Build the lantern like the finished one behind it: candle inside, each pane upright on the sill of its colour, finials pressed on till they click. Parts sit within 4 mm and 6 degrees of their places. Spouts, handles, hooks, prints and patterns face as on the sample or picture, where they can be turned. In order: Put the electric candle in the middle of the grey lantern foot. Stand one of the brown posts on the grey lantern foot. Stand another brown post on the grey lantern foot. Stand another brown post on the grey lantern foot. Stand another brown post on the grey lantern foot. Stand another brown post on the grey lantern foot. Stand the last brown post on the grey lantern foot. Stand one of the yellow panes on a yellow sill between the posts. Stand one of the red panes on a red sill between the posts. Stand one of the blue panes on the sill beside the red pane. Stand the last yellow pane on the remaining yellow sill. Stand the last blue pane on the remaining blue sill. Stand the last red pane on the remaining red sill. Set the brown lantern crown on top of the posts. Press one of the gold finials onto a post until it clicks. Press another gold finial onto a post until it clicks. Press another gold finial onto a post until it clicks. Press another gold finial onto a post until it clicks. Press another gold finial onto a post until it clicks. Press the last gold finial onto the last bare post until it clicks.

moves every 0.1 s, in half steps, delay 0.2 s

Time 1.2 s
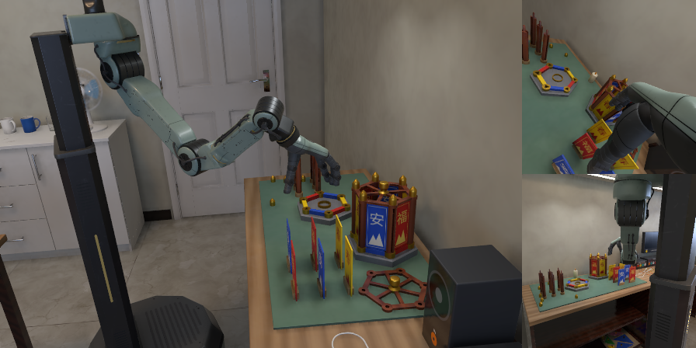C522 R527624533500600500591500541115t519487648i527625649m505626650r484626645e443610563

hold
B505500500
B516500500
B530500500
B540500500
B542500500
B536500501
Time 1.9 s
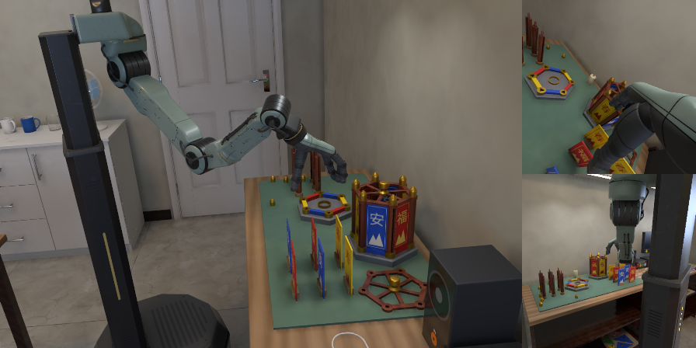C522 R537624538500600500591500541115t519487648i527625649m505626650r484626645e454610568

B524500501
B510500500
hold
hold
hold
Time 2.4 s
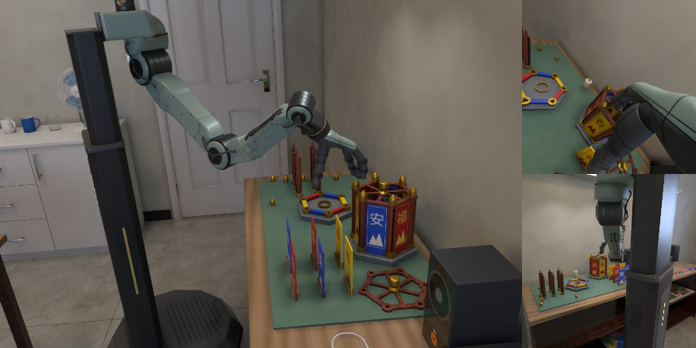C522 R547624543500600500591500541115t519487648i527625649m505626650r484626645e464609572

hold
hold
hold
hold
hold
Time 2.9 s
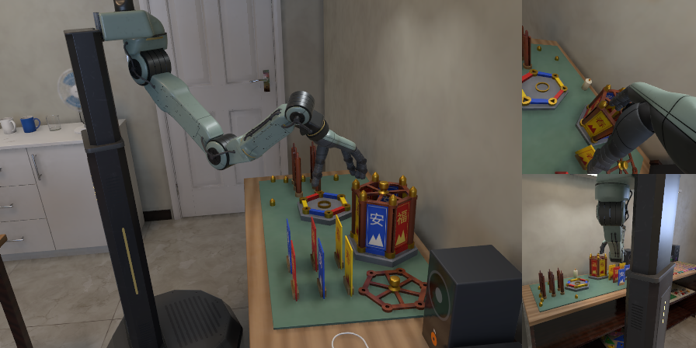C522 R547624543500600500591500541115t519487648i527625649m505626650r484626645e464610572

hold
hold
Ri501500500r500497500
Ri502500500m501500500r500471500
Ri503500500m502500500r501436480
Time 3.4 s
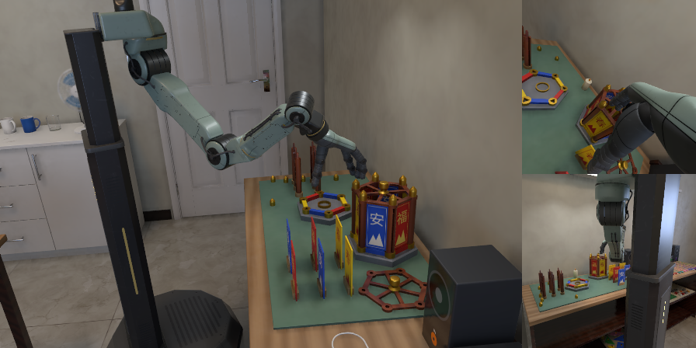C522 R547624543500600500591500541115t519487648i527625649m505626650r484626645e464610572

Rm503500500r502431450
Rr503454442
Rr502484458
Rr501497483
Rr500499492
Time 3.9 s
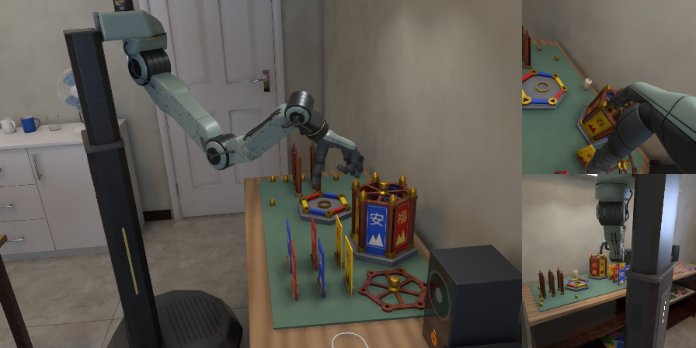C522 R547624543500600500591500541115t519487647i530625649m508626650r486548589e464610572

R502500502t500502501i500495501m500498500r500501495
R507500507500502500500t500505501i500492501m500494500
R514500517500504500500t500509501i500490500m500491500
R527500532500508500500t500511501i500490500m500490500
R541500546500512500500t500510501i500490500m500490500
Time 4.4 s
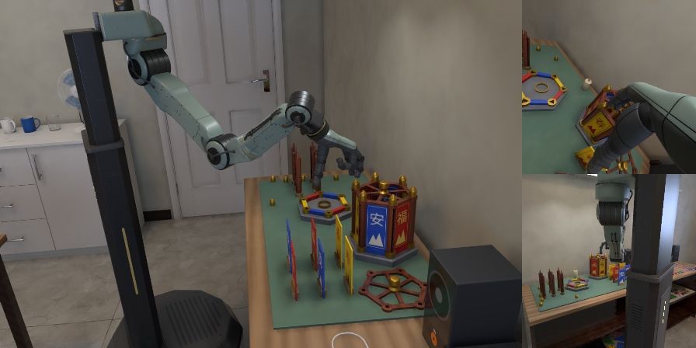C522 R549624544500600500592500540108t519491648i530616650m508620650r487549580e464610574

R554500561500516500500t500506500i500490500m500489500
R563502572500518500500t500504499i500489500m500489500
R568508576498520500500t500502498i501489500m500489500
R570516578498520498500t500506499i501489500m500489500
R568526576500520498500t500509500i500495500m500489500
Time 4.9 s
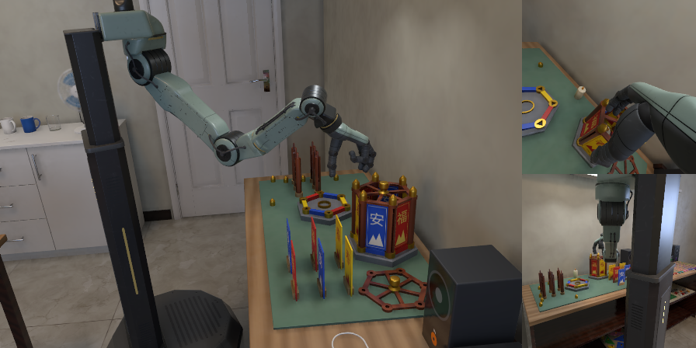C522 R564625561499600500597501525080t520503649i530600650m508603650r487549580e471610585

R565536574500520498500t500510500i500496500m500495500
R563546570500518498500t500511500m500496500
R561552568500516498500t500501500i500498500m500499500
R556560565500516498500t500505499i499496499m500495499r500500498
R554564561500516498500t500501500i499500500m500499500r500499500
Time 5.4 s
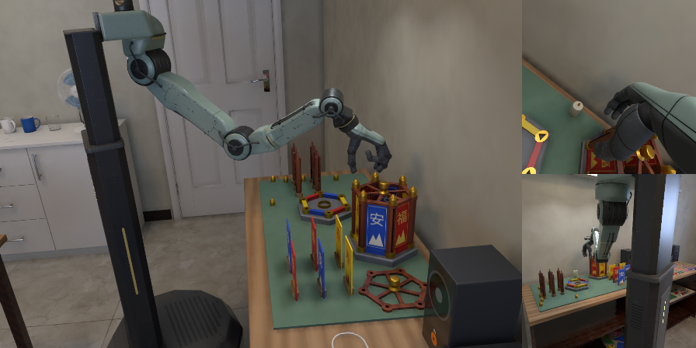C522 R582636581499600500600501508058t520515649i531593650m508593650r487549580e477611598

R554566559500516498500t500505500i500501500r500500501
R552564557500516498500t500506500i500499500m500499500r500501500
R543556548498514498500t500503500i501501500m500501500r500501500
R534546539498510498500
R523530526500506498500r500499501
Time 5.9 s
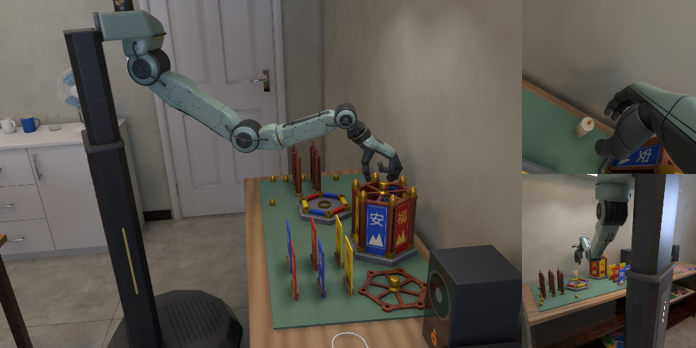C522 R596653597499600500600501493051t520521648i530591650m508591650r487549579e482608609

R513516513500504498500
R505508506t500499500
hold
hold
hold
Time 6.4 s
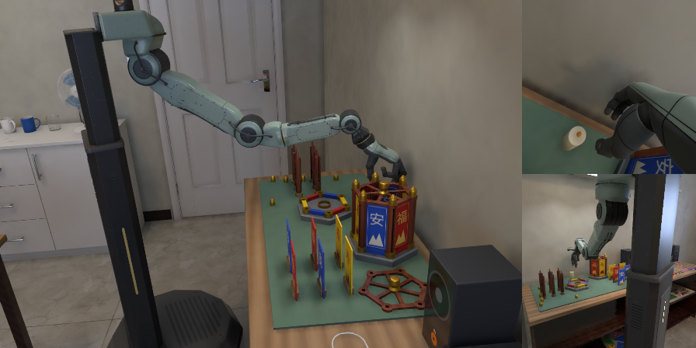C522 R599657601500600500600500490054t520520649i531593650m508592650r487548580e484605611

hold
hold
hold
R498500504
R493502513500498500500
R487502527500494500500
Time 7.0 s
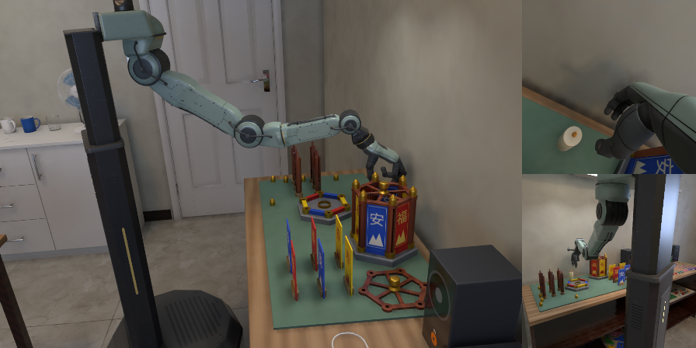C522 R599657601500600500600500490054t520520649i531593650m508592650r487548580e484606611

R482502538500492500500
R478500540500492500500
R478502538500492500500
R485502530500494500500
R492502517500496500500
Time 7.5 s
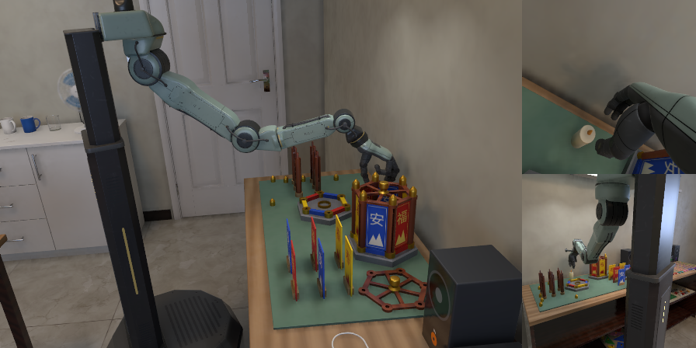C522 R594658611501600500600499497054t520520649i531593650m508592650r487548580e479612615

R497500508
hold
hold
hold
hold
hold
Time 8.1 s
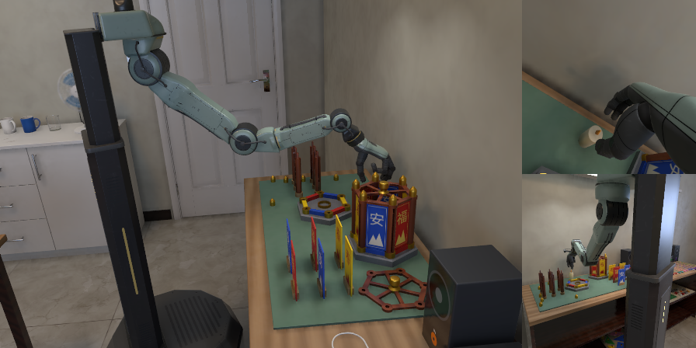C522 R593658613501600500600499499054t520520649i531593650m508592650r487548580e478614616

hold
R500508500
R500518500
R498532500
R500544500
R500552502502500502500
R500552502t500502500i500498500m500499500
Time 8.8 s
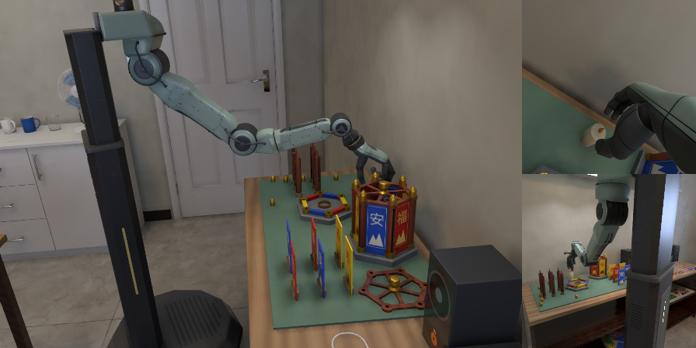C522 R593665613500600500600500499054t520520649i531593650m508592650r487548580e477614616

R500540500t500505500i500495500m500495500
R498528500
R500514500t500504500i500495500m500495500
R500508500t500504500i500495500m500495500
R500502500i500495500m500495500
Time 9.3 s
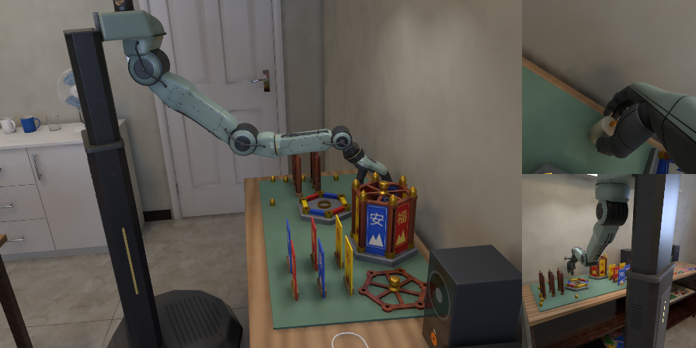C522 R593675613499600501600501499044t520524649i531588650m508587650r487548580e478614616

Rt500504500i500495500m500495500
Rt500504500i500495500m500495500
Rt500504500i500495500m500495500
Rt499500500i499500500m500499500
Rt500507499i499498499m500498499r500500498
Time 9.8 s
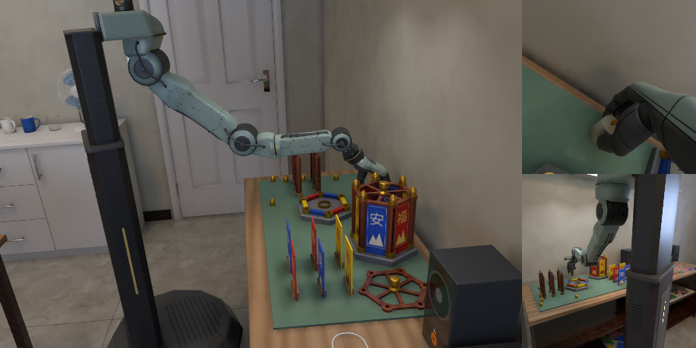C522 R593675613500600501600500499034t520527649i531580650m508581650r487548580e477614616

Rt501515497i499495499m500495498r500500496
Rt502519496i499492498m500492497
Rt501517496r500500496
Rt501518496i499490498m500490497r500500497
R500498500r500500497
R500488500r500501497
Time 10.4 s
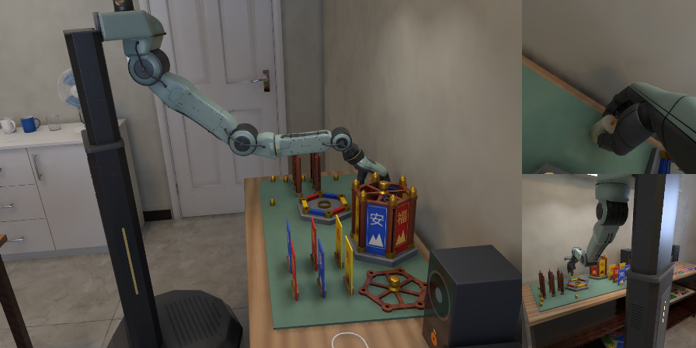C522 R593675613500600501600500499032t520530649i531581650m508581650r487548575e477614616

R498474500r500501497
R494450501
R486432501r500501497
R466432501500502500500
R446444501
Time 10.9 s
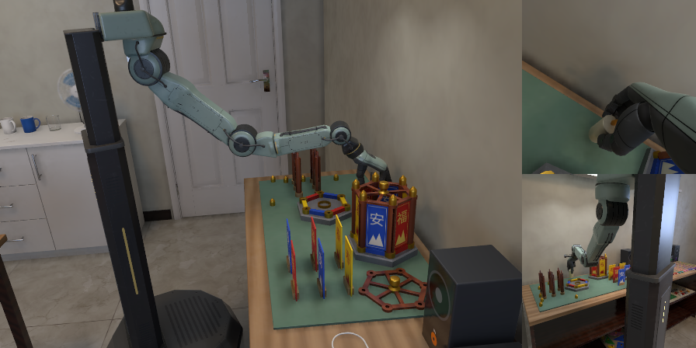C522 R592665613500600501600500499032t520529649i531580650m508580650r487549571e476616616

R428464501500504502500r500501498
R410490501500506502500
R398512500500506502500
R392524500500506504500
R398528502500504504500
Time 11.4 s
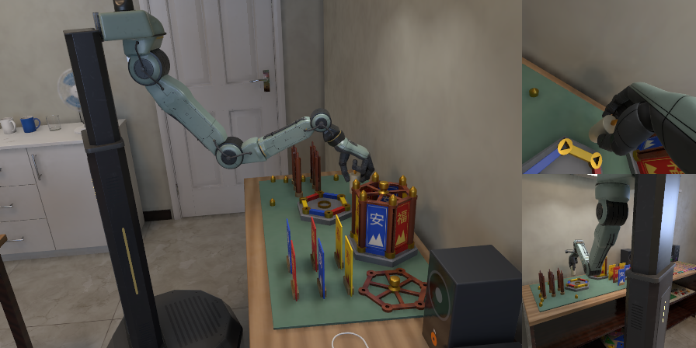C522 R571658614501600501600499494032t520529649i531580650m508580650r486551568e460630618

R410528501500504502500
R428522501500504502500
R452516501
R474508500500502504500
R490504499
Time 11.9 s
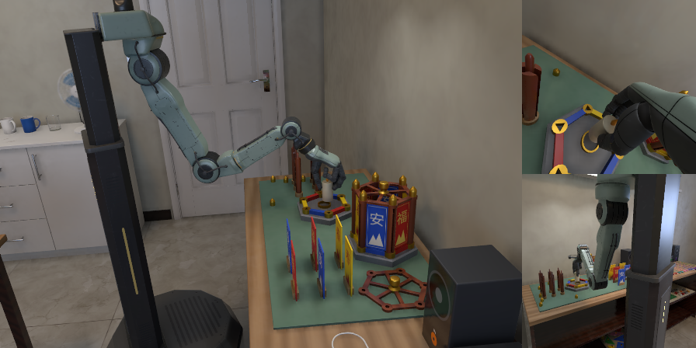C522 R549663614500600501600500491032t520529649i531580650m508580650r486551568e440641619

hold
hold
hold
hold
hold
hold
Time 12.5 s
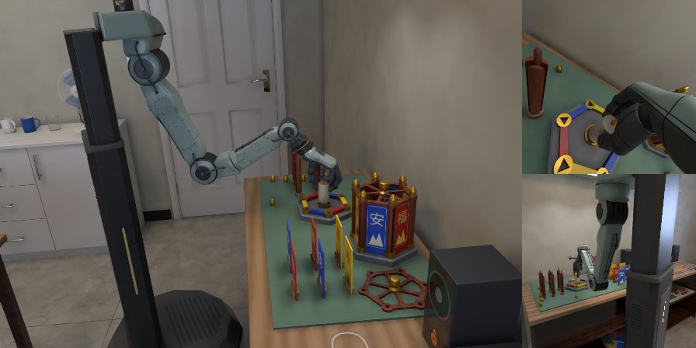C522 R548664614499600501599501490032t520529649i531580650m508580650r486551568e440641619

R502506500502500500500
R502512498504500500500
R502520498
R502524500502500500500
R500518500
R500508500
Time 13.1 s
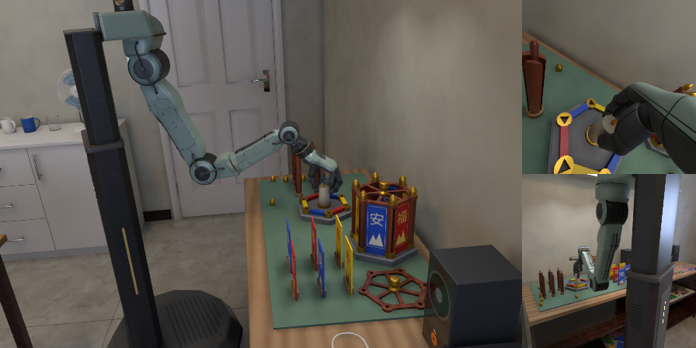C522 R548668614499600503599502490032t520529649i531580650m508580650r486551568e439641619

R500504500
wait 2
R500502500t501509498i499495499m499495499
Rt500501500i500500501m500499500
Rt500499500i500501500m500501500
hold
Rt500500499i500501500m500501500
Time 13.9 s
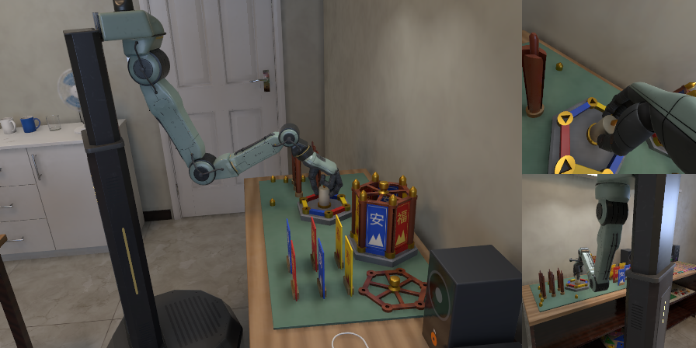C522 R548669614499600503599501490034t520528649i531581651m508581650r486551568e438641619

R500500500t500499500i500502500m500502500
Rt500496500i500506500m500506500r500500501
Rt500492500i500509499m500509500r500498506
Rt500492500i500509500m500509500r500497508
Rt500496500i500506500r500498508
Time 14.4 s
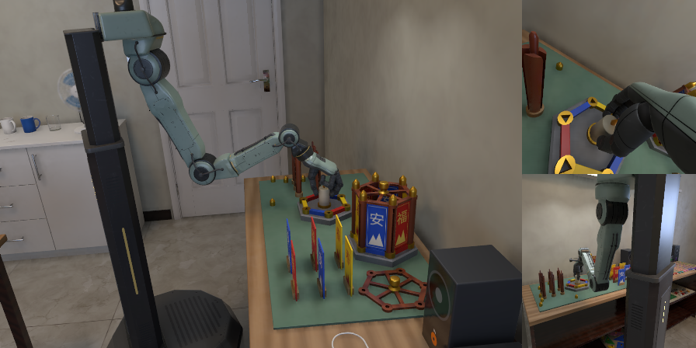C522 R548669614499600503599501490041t520525649i531585650m508585650r486551568e438641619

Rr500500506
Rr500500504
R500494500t500506500i500495500m500495500r500500503
R500484500t500506500i500494500m500494500
R500466500i500494500m500494500
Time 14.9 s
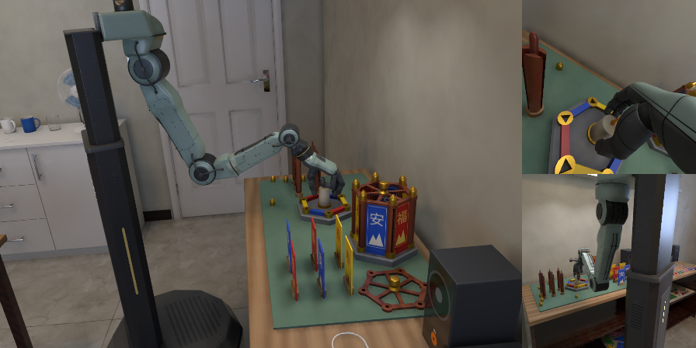C522 R548669614499600503599501490054t520519649i531593650m508592650r487548579e438641619

R500446500t500504500i500494500m500494500
R500426502t500504500
R501410506t500504500
R498408520500504502500t500503499i499497499m500498499
R498420542498510502500t500502500i500500499m500500499
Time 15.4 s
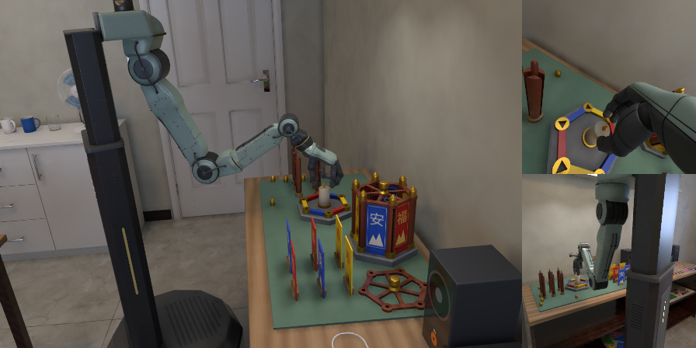C522 R548655614499600503599501490037t520527649i531583650m508583650r487548580e445639618

R498442566498514500500
R496464589498518500500i500501500m500501500
R496480601498520500500
R496488601498520500500
R494490589498518500500
